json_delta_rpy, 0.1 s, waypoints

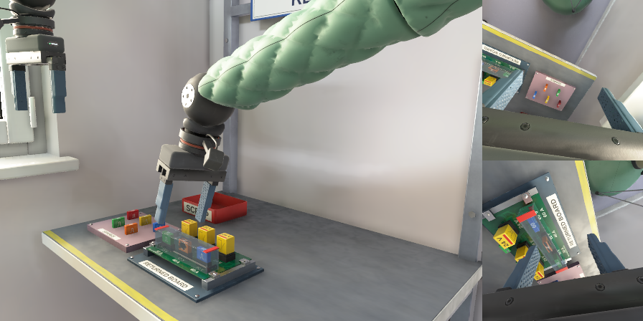R 526 -208 126, -7 24 -97, -92 35 15, 70. L 441 58 311, 0 0 -100, 0 100 0, 110. Camera 27 -640 342, 84 52 -18, 53 -85 1

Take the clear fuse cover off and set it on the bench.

{"right": {"position": {"x": 9.1, "y": 2.1, "z": 0.1}, "rotation": {"roll": -4.3, "pitch": -1.3, "yaw": 2.8}}, "left": {"position": {"x": 0.0, "y": 0.2, "z": -0.2}, "rotation": {"roll": -0.1, "pitch": -0.1, "yaw": 0.0}}}
